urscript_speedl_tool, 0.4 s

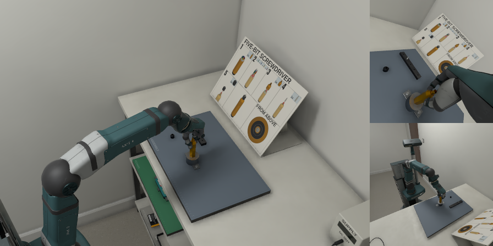R 39 955 959, 0 100 0, 76 0 64, 7, tips 9 31 124, 18 62 125, 6 45 70. Camera 1068, 1 67 74, 100 -1 0

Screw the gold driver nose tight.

speedl(in_tool([-0.001, 0.000, 0.001, 0.00, 0.00, 0.01]), a=5)
rq_move(214)
set_thumb([-0.012, -0.058, 0.015])
set_index([-0.008, 0.056, 0.014])
set_middle([0.000, 0.000, 0.000])
